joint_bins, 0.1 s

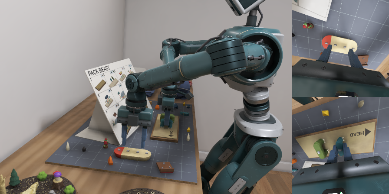R joints 85 -9 -105 89 -94 83 -82, 326 100 54, 0 -13 -99, -1 99 -13, 18. L joints 104 67 -125 105 -90 67 -54, 420 361 62, 1 0 -100, -100 0 -1, 53. Torso joints 411. Base. Camera 283 1174 461, 12 -95 -28, -99 -15 7

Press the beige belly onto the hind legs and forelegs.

127 128 127 127 127 127 128 0 128 128 128 128 128 128 128 122 128 128 128 128
